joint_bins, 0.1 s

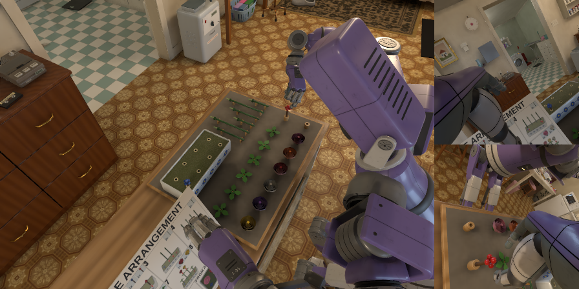R joints 108 82 -71 99 129 -95 -116, 402 -336 121, 23 19 -95, -65 76 0, 26, tips 15 18 124, 15 75 125, 6 43 74, -10 40 66. L joints 136 117 -59 127 123 -62 -2, 343 350 352, 40 -26 -88, -83 29 -47, 96, tips 15 12 123, 21 -106 124, 4 -106 125, -13 -107 122. Torso joints 338. Base. Camera 223 503 909, 33 -52 -78, -88 -46 -7

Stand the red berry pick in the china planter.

128 128 128 128 128 128 128 70 128 128 128 128 128 128 128 128 128 128 128 128 128 128 128 128 128 128 128 255 128 128 128 128 128 128 128 128 128 128 128 128 128 128 128 128
